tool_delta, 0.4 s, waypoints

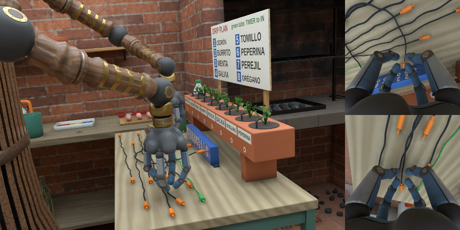R -46 392 890, 0 100 0, 97 0 -26, 26, tips 0 -22 179, 23 0 179, 0 23 179, -23 0 179. L -34 342 1376, 0 100 0, -52 0 85, 26, tips 0 23 179, 24 -1 179, 0 -23 179, -23 -1 179. Base. Camera 434, -2 20 98, 100 9 0

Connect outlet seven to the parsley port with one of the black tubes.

R500500501500500500499t500499500i500500500m500501500r500500500 L502517548500500500499t500501500i500501500m499500500r500501500 B500500500
